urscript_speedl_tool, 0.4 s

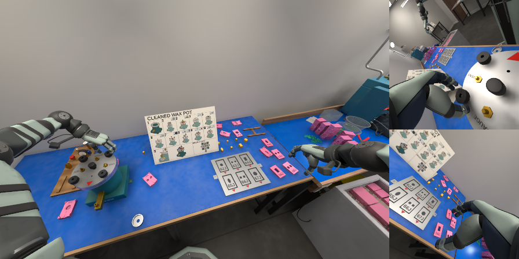R 394 423 274, 1 100 0, -9 0 100, 65, tips 13 1 105, 20 78 106, 6 78 106, -8 34 56. L -412 482 377, 0 100 -1, -100 0 -1, 46, tips 12 -10 105, 20 -68 105, 5 -68 106, -9 -34 55. Base. Camera 1501, 0 67 74, 100 0 0

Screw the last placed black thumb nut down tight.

speedl(in_tool([-0.001, 0.001, 0.001, 0.00, 0.00, 0.00]), a=5) # right
rq_move(50) # right
set_thumb([0.000, 0.000, 0.000]) # right
set_index([0.000, 0.000, 0.000]) # right
set_middle([0.000, 0.000, 0.000]) # right
set_ring([0.000, 0.000, 0.000]) # right
speedl(in_tool([0.001, -0.005, -0.002, -0.01, -0.01, -1.94]), a=5) # left
rq_move(178) # left
set_thumb([0.003, -0.020, -0.002]) # left
set_index([-0.001, 0.013, -0.001]) # left
set_middle([0.000, 0.014, -0.002]) # left
set_ring([0.000, 0.000, 0.000]) # left
set_base([0.000, 0.000, 0.000])
